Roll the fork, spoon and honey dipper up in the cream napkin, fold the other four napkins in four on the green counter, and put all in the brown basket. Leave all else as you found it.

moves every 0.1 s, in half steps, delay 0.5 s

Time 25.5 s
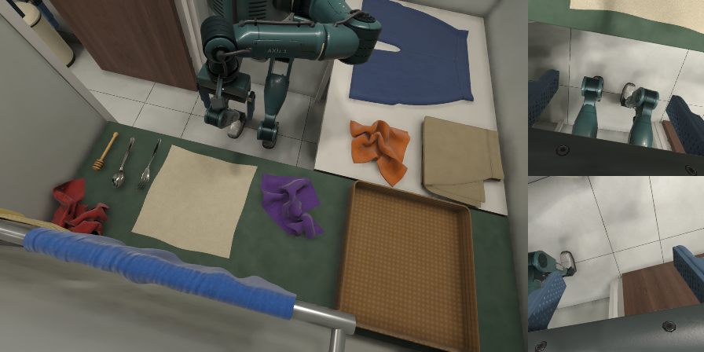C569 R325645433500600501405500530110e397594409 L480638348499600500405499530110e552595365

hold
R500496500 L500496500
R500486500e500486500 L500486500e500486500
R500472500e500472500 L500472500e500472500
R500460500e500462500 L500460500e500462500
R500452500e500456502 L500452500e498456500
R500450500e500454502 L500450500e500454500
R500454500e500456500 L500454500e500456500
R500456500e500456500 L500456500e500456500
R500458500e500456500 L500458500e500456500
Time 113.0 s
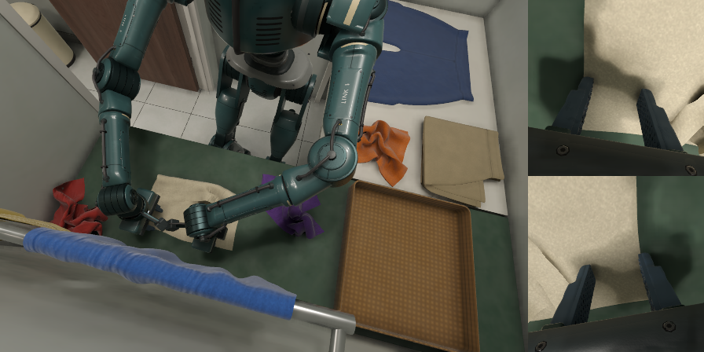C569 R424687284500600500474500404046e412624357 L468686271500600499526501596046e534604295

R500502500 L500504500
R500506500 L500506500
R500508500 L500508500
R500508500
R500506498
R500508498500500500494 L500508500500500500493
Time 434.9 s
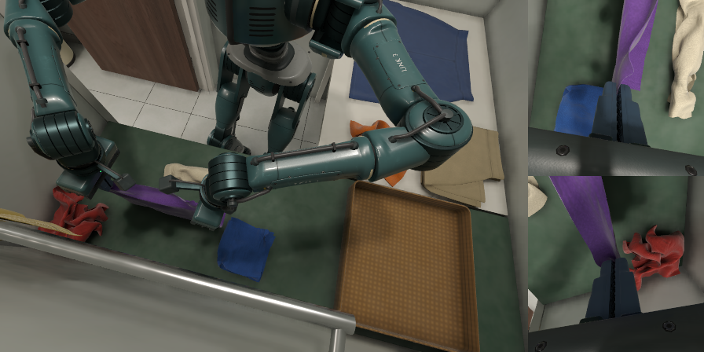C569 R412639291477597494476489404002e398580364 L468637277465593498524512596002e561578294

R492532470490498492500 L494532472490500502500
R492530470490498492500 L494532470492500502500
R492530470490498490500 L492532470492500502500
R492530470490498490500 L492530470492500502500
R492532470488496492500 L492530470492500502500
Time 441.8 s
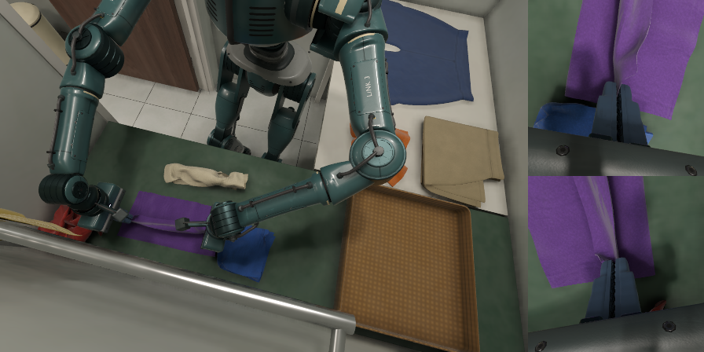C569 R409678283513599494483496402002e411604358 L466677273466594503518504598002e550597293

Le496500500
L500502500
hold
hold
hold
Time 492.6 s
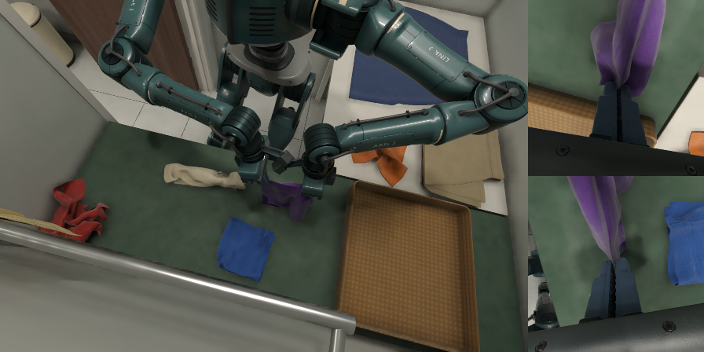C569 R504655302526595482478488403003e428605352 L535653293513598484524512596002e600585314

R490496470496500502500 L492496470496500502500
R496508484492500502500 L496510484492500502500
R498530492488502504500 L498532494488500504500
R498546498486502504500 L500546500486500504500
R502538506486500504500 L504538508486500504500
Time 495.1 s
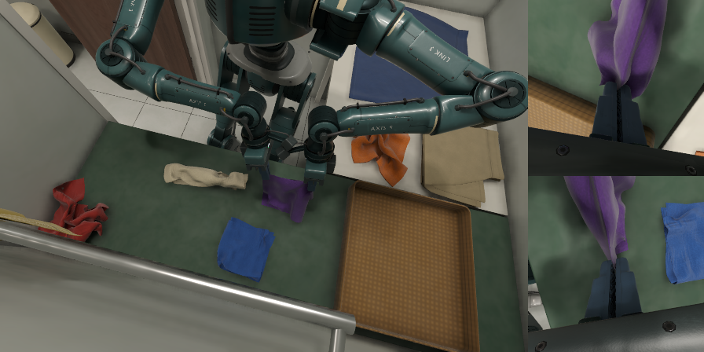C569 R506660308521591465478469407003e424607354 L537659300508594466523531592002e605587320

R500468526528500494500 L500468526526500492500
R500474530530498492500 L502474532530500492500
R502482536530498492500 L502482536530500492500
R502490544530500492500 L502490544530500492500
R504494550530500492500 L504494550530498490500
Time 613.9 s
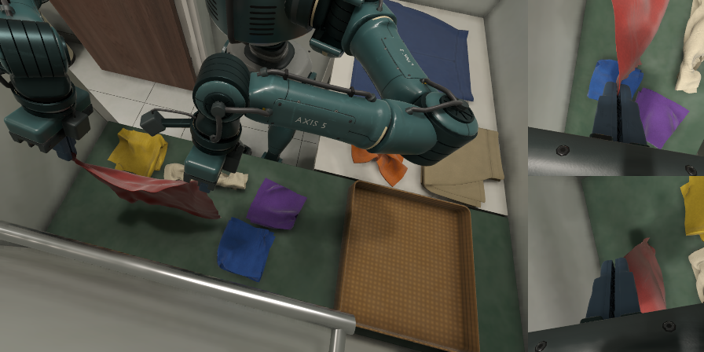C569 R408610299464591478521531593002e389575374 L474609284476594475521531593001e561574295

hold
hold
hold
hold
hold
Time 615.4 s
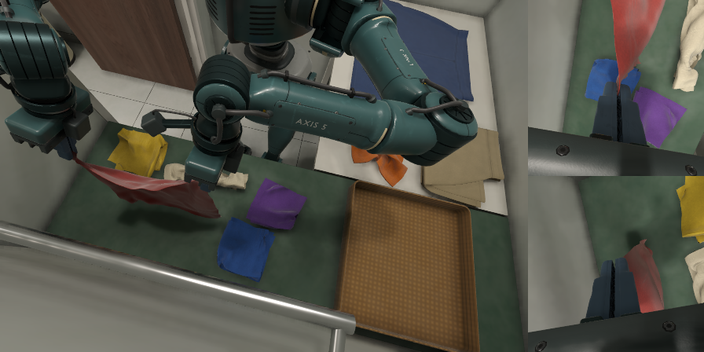C569 R408611301464592483522526594002e390575373 L475610285476595480523526594001e562575295

hold
hold
hold
hold
hold
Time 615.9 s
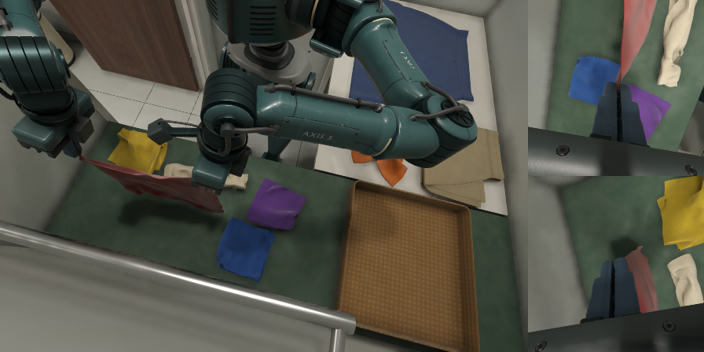C569 R408613303464593492523517596002e392572372 L477611286476596488523518596001e563576295

hold
hold
hold
hold
hold
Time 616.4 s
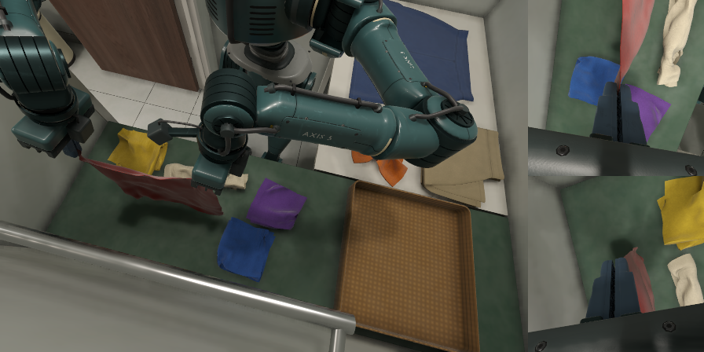C569 R408613303464593492523517596002e392572372 L477611286476596488523518596001e563576295

hold
hold
hold
hold
hold
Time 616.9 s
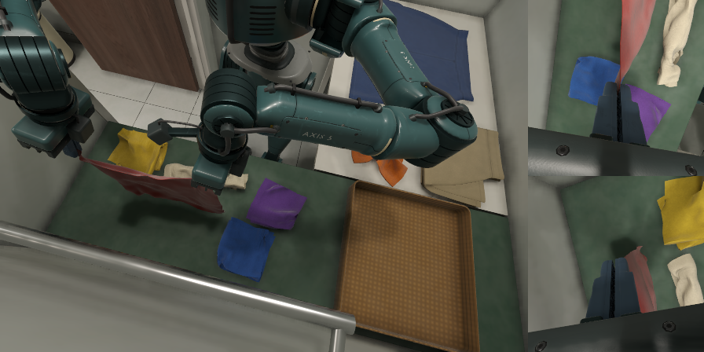C569 R408613303464593492523517596002e392572372 L477611286476596488523518596001e563576295

hold
hold
R502502508502500502500 L502504508
R504506514e496490506 L504510514502500500500
R502514512502500502500e496488506 L504516512
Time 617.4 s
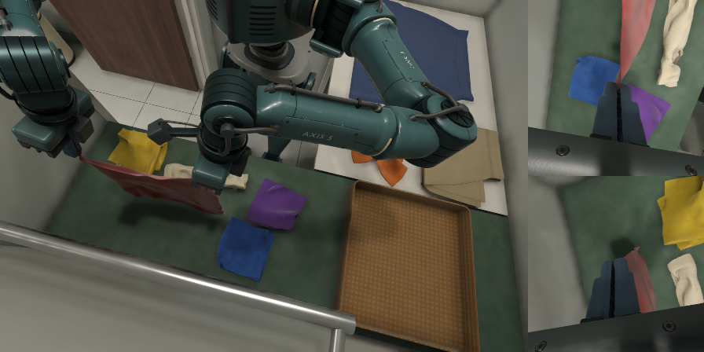C569 R408613303464593492523517596002e392572372 L477611286476596488523518596001e563576295

R498520504502500502500e498494504 L502522502
R492528484500500500500e504504496 L496528484
R488530464496500498500 L490532466498500500500
R486530452492498496500 L486532452494500502500
R485530446490498496500 L483530446492500506500
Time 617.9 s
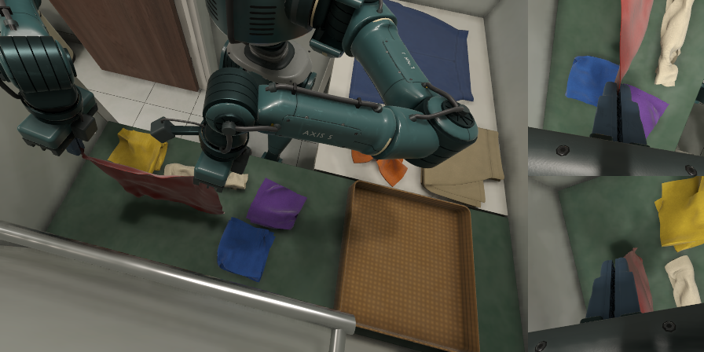C569 R408614305462592493522517596002e391571373 L477613288476596489523517596001e564577295

R485532446488498496500 L483532446490500506500
R485536446486498498500 L485538446488500506500
R486542448486498498500 L488544450488500506500e500516498
R486548450486498496500 L488546452488502508500
R488550454486498496500 L488548454488502508500
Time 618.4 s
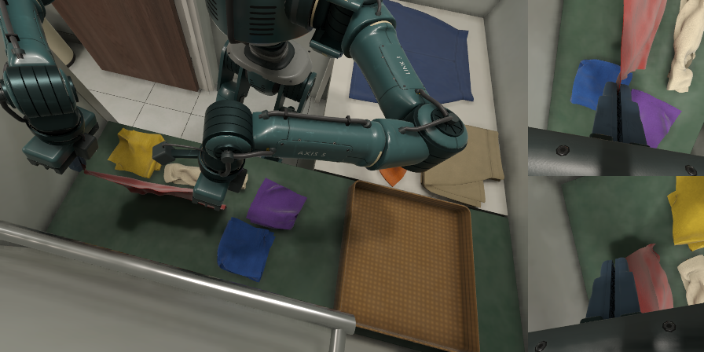C569 R405622295464593489522520595002e393574369 L475621279474596486523520595001e563581295

R488550456486498498500 L488550456488500506500
R488552456486498498500 L488552456488500506500
R490552456486498498500 L490554458488500506500
R490552458486498496500 L490554460488500506500
R490552462486498496500 L490552462488502504500
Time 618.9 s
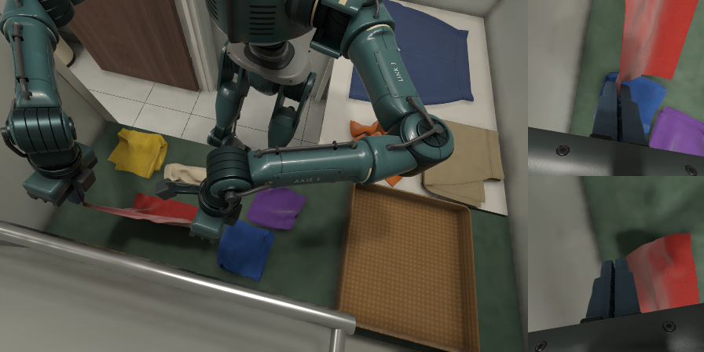C569 R402634282468592477521531593002e397582366 L471633265468592476522531592001e562586295

R490550466486498498500 L490550464488502504500
R492548466486498498500 L492548468488500504500
R492542470488498498500 L494542472490500504500e492516502
R494536476490498498500 L494536476490500504500e494514502
R496526484492498500500 L494526484492500504500e496512502
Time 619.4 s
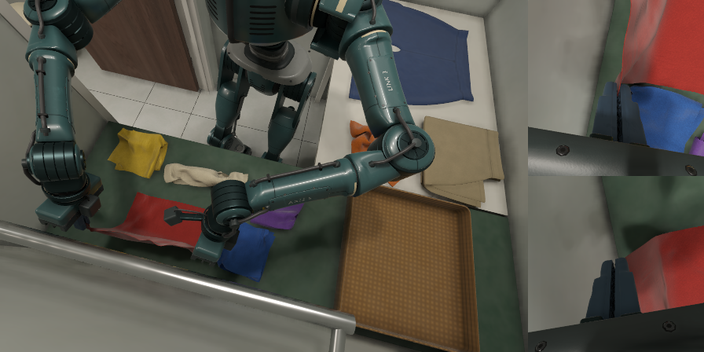C569 R398648270471589465521542589002e401592363 L468648254464587467521542588001e559594295

R498518490494498500500 L496520492
R498508494 L500508496
R498502498498500500500 L500502498498500500500
R500500500
L500500500
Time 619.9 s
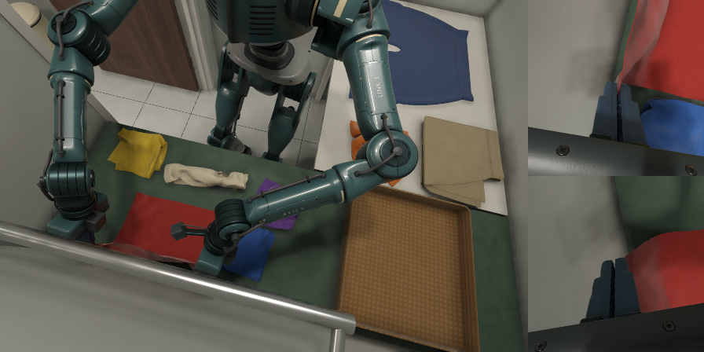C569 R397659263473585456520550584002e406599361 L466659247461583459520551584001e557599295

hold
hold
hold
hold
hold
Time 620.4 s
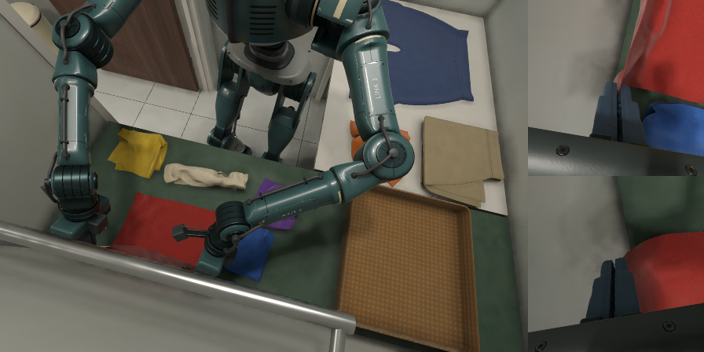C569 R396661263473585454519551584002e406600361 L466660246461582458520552583001e556600295

hold
R502500508504502502500 L502500510504500498500
R506500520508504504500 L504500520506500496500
R508502532512506508500 L506500532508498496500
R508504540514508508500 L510502540512498494500
R508510542514506506500 L510508544512498494500
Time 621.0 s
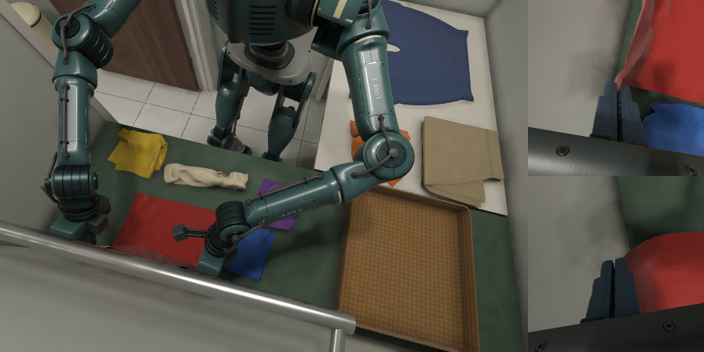C569 R396661263473585454519551584002e406600361 L466660246461582459520552583001e556600295

R508516542512504504500e482494514 L508514542510500496500
R510520542510502502500 L508520540508500498500
R510522538 L510522538506500500500
R510526534504500500500 L510526536504500500500
R508530532504500498500 L508528534504500500500
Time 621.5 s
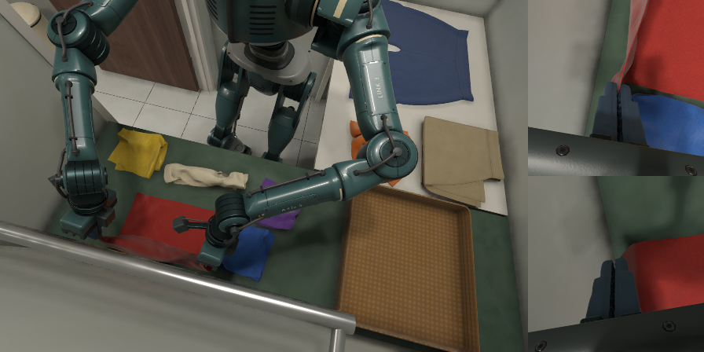C569 R398661271466587465521543588002e403599362 L468660255465587465521543588001e558599295

R508532530 L506532530
R506532528 L506532528
R506534526 L506534528
R504536524 L506534524
R506538522498500498500 L506536522498500500500e500512504
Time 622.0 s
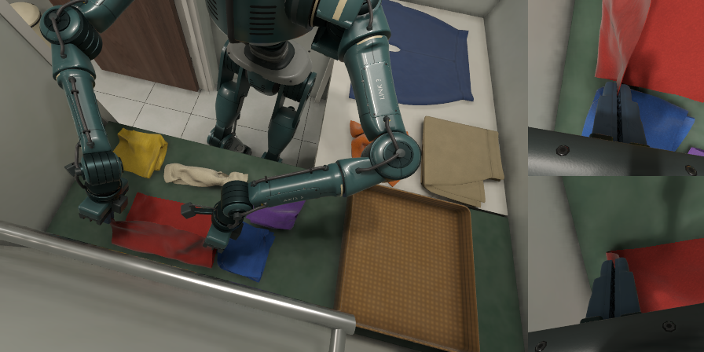C569 R401668281465589470521538590002e398600367 L470667265466589470521538590001e561602297

R506536520 L504534520
R504532518496498498500e490510512 L504534520498500500500
R504528514496498498500 L502530516496500500500
R502520510 L502522510
R502516506498500498500 L502516508
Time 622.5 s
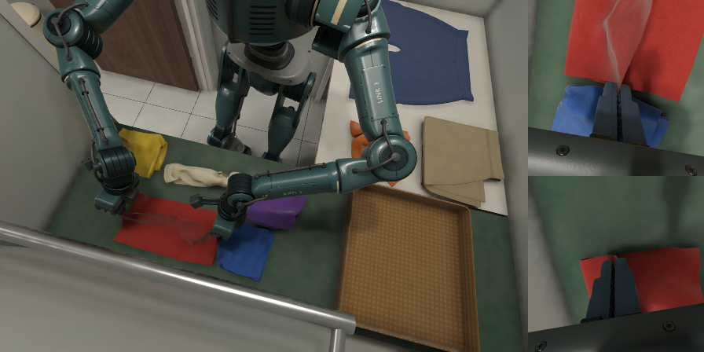C569 R403677288466589470521538590002e395605371 L472676272466589470521539590001e562606298

R500508504
hold
hold
hold
R502500502 L500500502
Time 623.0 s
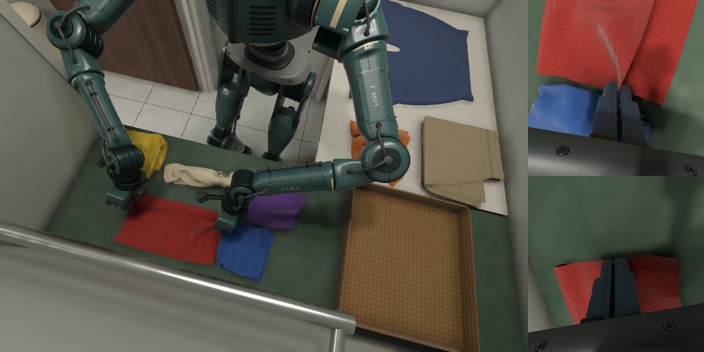C569 R404684292467589467521541589002e394608373 L472683276466588468521540589001e562610299

R502500504 L500500504
R502500508500502502500 L502500508
R502500510 L502500510498500502500
R502500508 L502500510
R502500508 L502498508
R502500506500500502500 L502498506
R500500504
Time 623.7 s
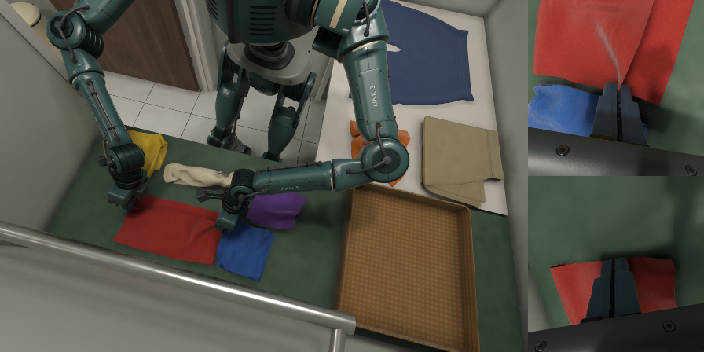C569 R404684293467589467521541589002e393608374 L472683276466588468521540589001e562610299

hold
R500500502
hold
hold
R500500500506500500510 L500498502500500500510
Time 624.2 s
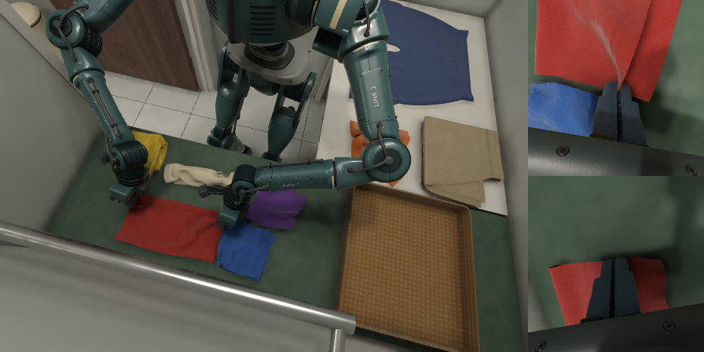C569 R404684295466588467521541589002e392608375 L473683279465588467521541589001e563610300

R500498502512502500522 L502496502502500500522
R500492504516502502500 L502492504
R500486506518502504514 L502488506500500498513
R500480506520504504500 L502482508
R504478508520504504500 L504478510
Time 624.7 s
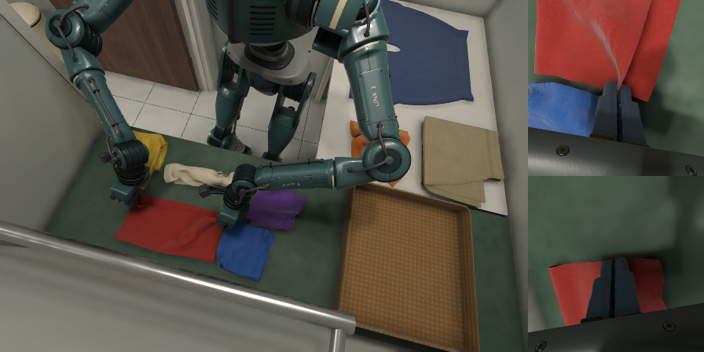C569 R404684295466589469521540589004e393608375 L473683279465588467521541589004e563610300

R506476510518502504500 L506474510
R506476510516502504504 L506474510500500500504
R504478506512502504500 L504478508
R504484506508500502500e506486490 L502484506
hold
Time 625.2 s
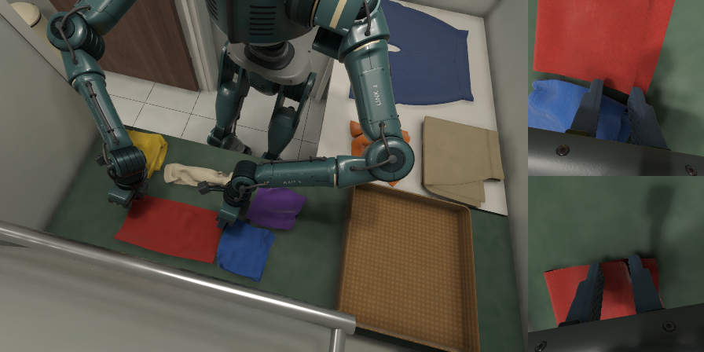C569 R405680297463592485523524594027e397605369 L474679281466588468521541589026e565609299

R500498500502500500500
R500500500
hold
L500500500
R500498500502494500500 L498498496500504498500
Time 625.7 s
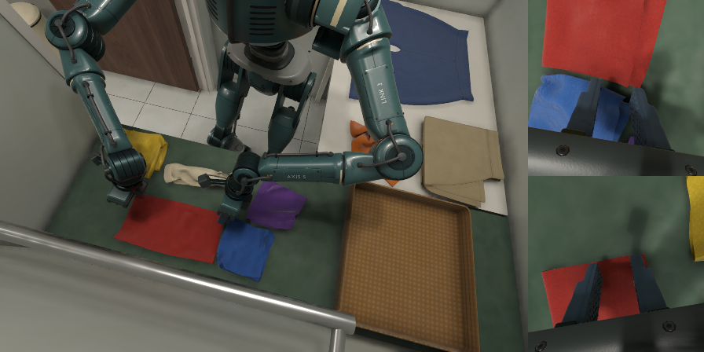C569 R406675298460592494523516596031e399602367 L475674282466588468521541589030e566607299

R500496500502486500500 L496494490498510494500
R502496502504478500500 L494490482496518492500
R504496502506474498503 L494490478496522490503
R508494500506472498500 L494490476496524488500
R508494500506470498500 L494490476494524488500e482476490
R508494502506470500500 L494492478494524488500
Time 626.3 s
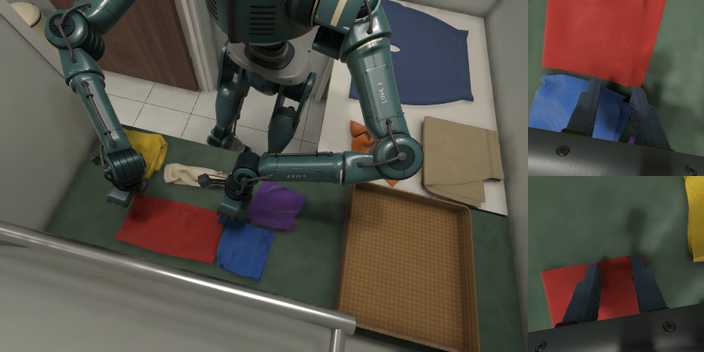C569 R406675298461592494520514597031e398602367 L475674282466589468524540588030e566606299

R510494502506470500500 L492492478494524486500
R512496500508470498500 L494494478494524486500
R510498500508472498503e494490504 L494492476494524488500
R510498500506472498500e494488502 L494494478496524488503
R512498500506470498500 L492496478496524488500
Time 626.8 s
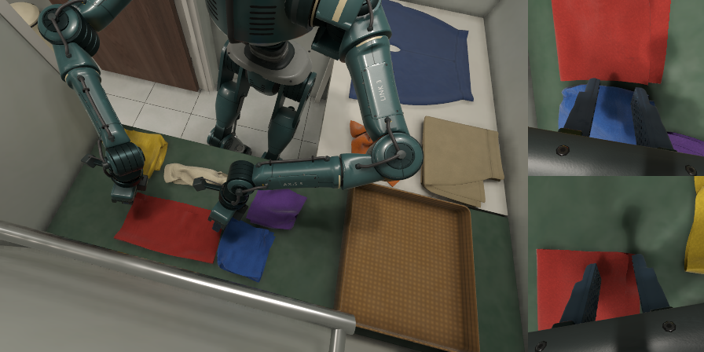C569 R407674299464593489494509599034e396600369 L473671276469591471546541579033e562601296

R514498500506470498500 L492498480494524488500
R514498500506470500500 L492498480494524488500
R514498500506470500500 L492498480494522488500
R514500500506470500503 L492498480494524488503
R514500498504472500500 L490500480494524488500
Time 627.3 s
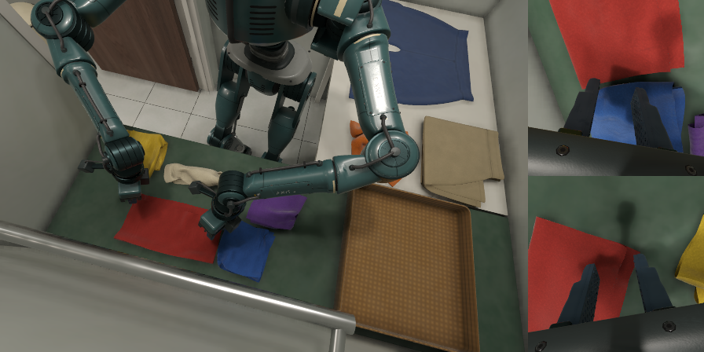C569 R410673299469594486467504594037e394598370 L471669270474593473567537564036e556598295

R514500498502470500500 L486502482496524488500
R516500498500470500500 L480502484494524486500
R516502498500470500500e496492502 L474502486494524486500
R518502498500470502500 L468504488494524488500
R522502496500470502503 L466504488494524488503
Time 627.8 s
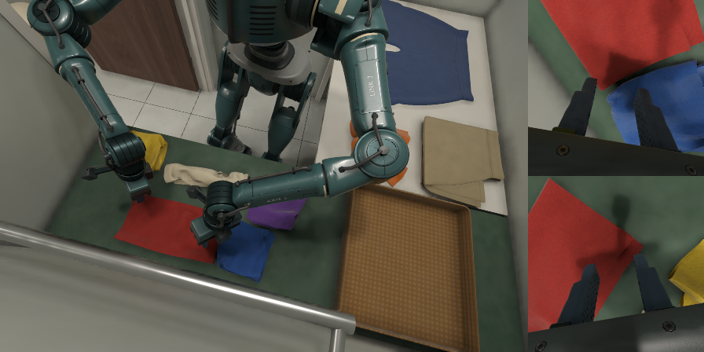C569 R414672299474595483442499581040e393597370 L469669265479594473584532545039e550596294

R524502496500470500500 L462504490494524488500
R526502494500470500500 L458504492494524488504
R526504494498470502500 L456506494494524488500
R532504492498470502503 L452508496494524488500
R536506488498474500500 L446510501494524488500
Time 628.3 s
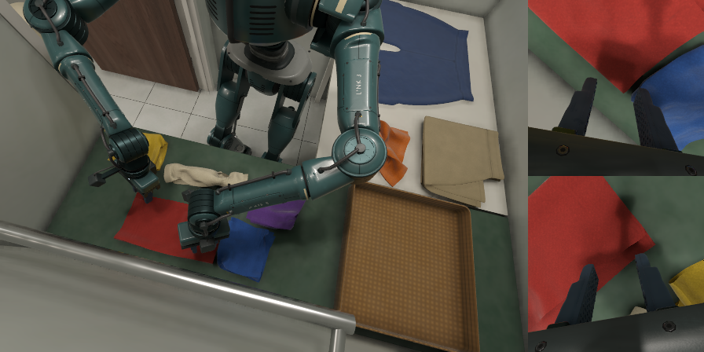C569 R419673298479595476421498561040e392596371 L462670261484595473595522523039e539596294

R544508482498478498500 L440512503494526486503
R548512478498482498500e528506476 L436514505494524488500
R548512478498484498500 L438516507496520490500
R540510480498488498500 L450514506496516492500
R528508486498492498503 L464508504496510496500
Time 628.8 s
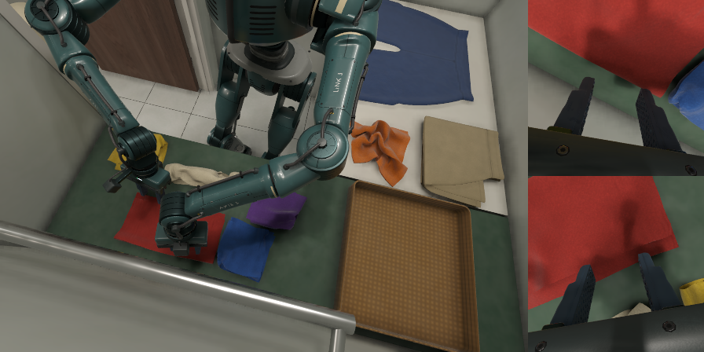C569 R427673296486594470407498537046e394597370 L450672259489595471599511500044e522598298

R512502494 L482504502498506498500
R504500498500498500500
R500500500
hold
hold
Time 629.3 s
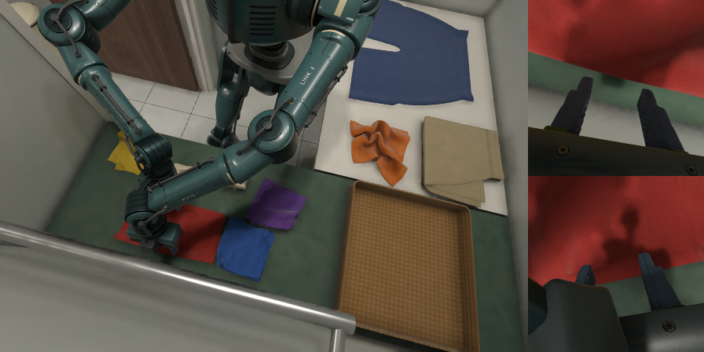C569 R438676291492594467403500523046e400599365 L435675260493595469598501480047e503602309

hold
R500514502 L500512500
R502528504 L498526502
R502536504 L498534504498498500500
R502530502 L498530504
R502518502 L498518502
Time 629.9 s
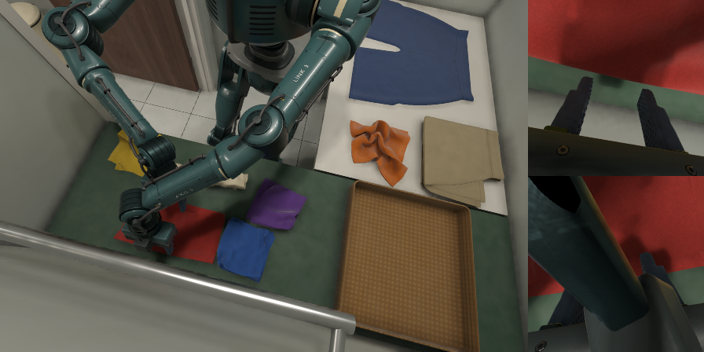C569 R439677290493594467402500521049e400599365 L433676261493595469598500479047e502603310

R500506500
L500500500
hold
hold
R500502500 L500502500
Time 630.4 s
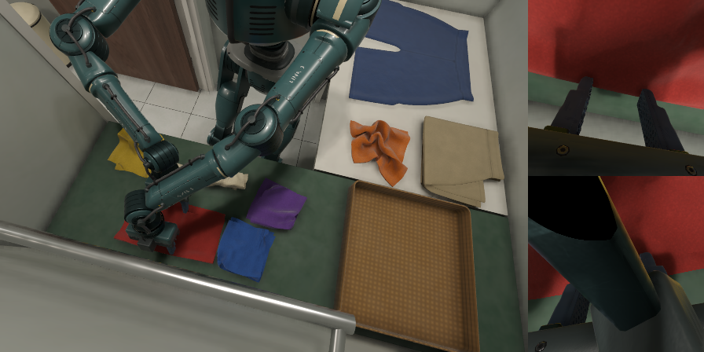C569 R440684291493594467402500521049e402604365 L433682261493594468598500480047e499607314

R500504500 L500504500
R500506500 L500506500
R500506500 L500506500
R500506500 L500506500
R500506500 L500506500
R500506500 L500506500
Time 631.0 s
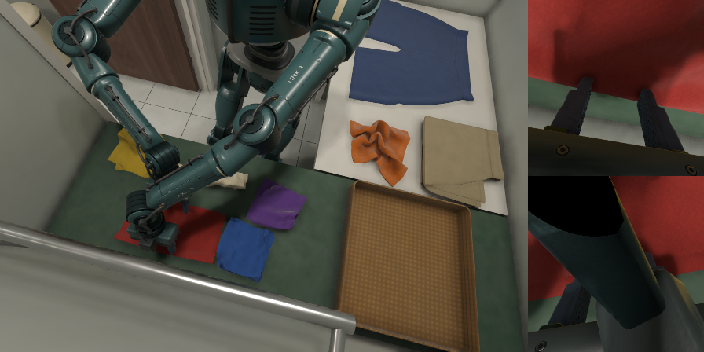C569 R439684291493594467402500521049e402604365 L433683261493594468598500480047e499607314

R500506500 L500506500
R500506500 L500506500
R500506500 L500506500
R500506500 L500506500
R500504500500500500497 L500506500
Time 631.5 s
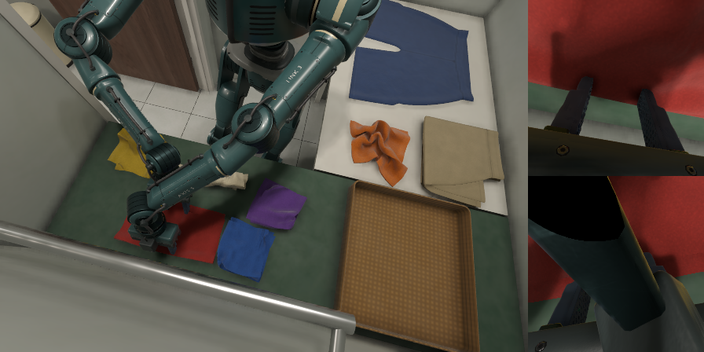C569 R440686291493594467402500521049e402605365 L433685261493594468598500480047e498608315

R500500500500500500509 L500500500
R500500500500500500510
hold
R498500500500500500490
R498500500500500500490
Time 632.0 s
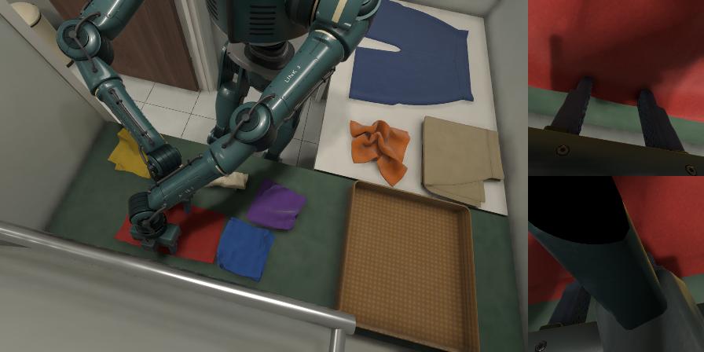C569 R440687291493594467402500521049e403606365 L433686261493594468598500480047e497609317

hold
hold
hold
R500502500 L500502500
R500504498 L500504500
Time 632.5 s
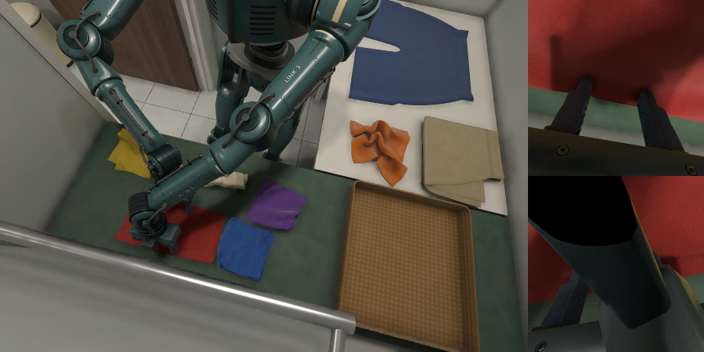C569 R440687291493594467402500521051e403606365 L433686261493594468598500480047e497609316

R500506498
L500506498
hold
R500508500500500500495 L500506500500500500496
hold
R500508500
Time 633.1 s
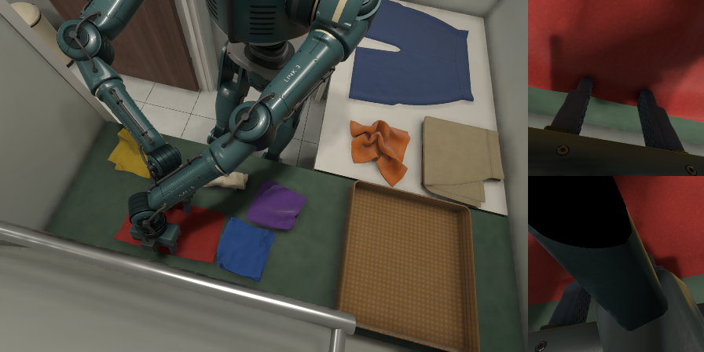C569 R440687291492594467402500521048e403606365 L433686261493594468598500480047e497609317

L502508498
R500508500500500498496 L502508498500500498496
hold
R500508500502500500496 L502506500500500500495
hold
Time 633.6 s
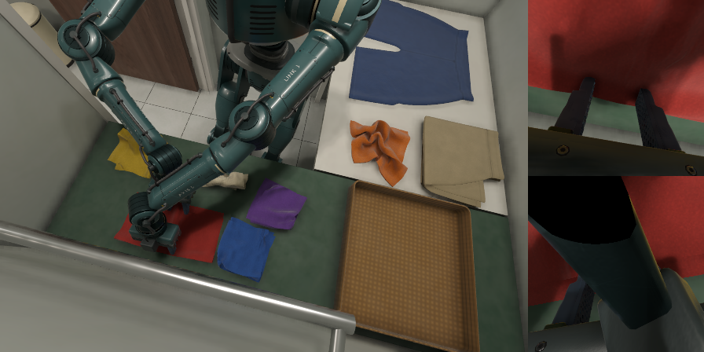C569 R440687291492594466402500521043e403606365 L433686261493594468598501480043e496609317

L504508500
hold
R502506502500500498496 L504508500502500498497
hold
R500508500 L502508500
